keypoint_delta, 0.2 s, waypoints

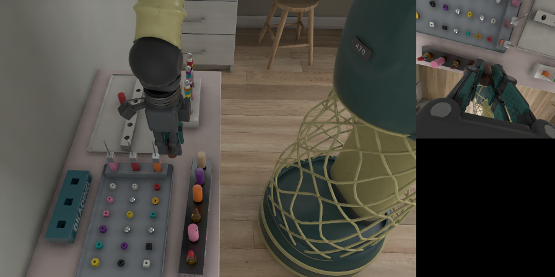R -85 581 436, 1 100 1, 8 -1 100, 19. Camera 796, 0 79 61, 100 0 0

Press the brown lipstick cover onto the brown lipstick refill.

R525505454501500517498501479
